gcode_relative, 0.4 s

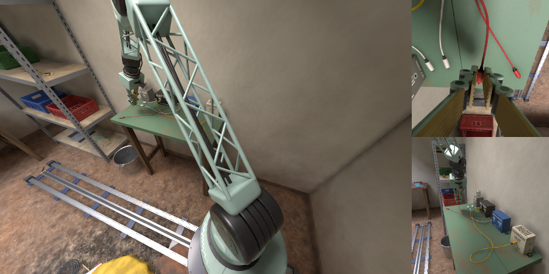R 1029 -171 103, 41 10 -91, -22 97 1, 11. Base. Camera 35 149 628, 47 -53 -70, -75 -66 0

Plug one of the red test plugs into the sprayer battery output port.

G91 G1 X-26.1 Y-30.3 Z2.4 A-0.1 B-0.3 C-17.1 S0.0
